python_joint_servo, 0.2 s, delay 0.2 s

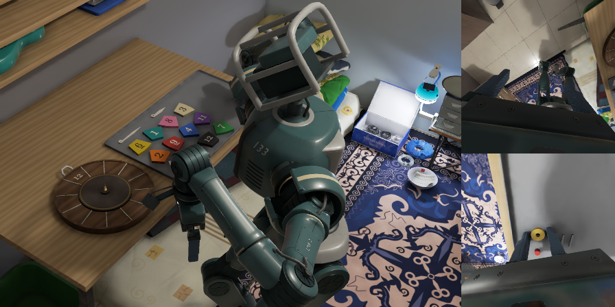R joints 75 133 -126 84 -71 45 -119, -53 -668 17, -1 -1 -100, 86 -50 0, 34. L joints 122 63 -85 118 -59 111 -118, 329 259 387, 0 0 -100, 0 -100 0, 110. Torso joints 375. Base. Camera 495 1154 1412, -20 -73 -65, -98 21 6
right.servo_j([1.307, 2.318, -2.197, 1.474, -1.232, 0.791, -2.084])
right.gripper.move(0.034)
left.servo_j([2.138, 1.093, -1.491, 2.063, -1.038, 1.940, -2.059])
left.gripper.move(0.110)
torso.move(0.375)
base.move(0.000, 0.000, 0.000)

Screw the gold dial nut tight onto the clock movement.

right.servo_j([1.304, 2.319, -2.193, 1.476, -1.232, 0.792, -2.083])
right.gripper.move(0.000)
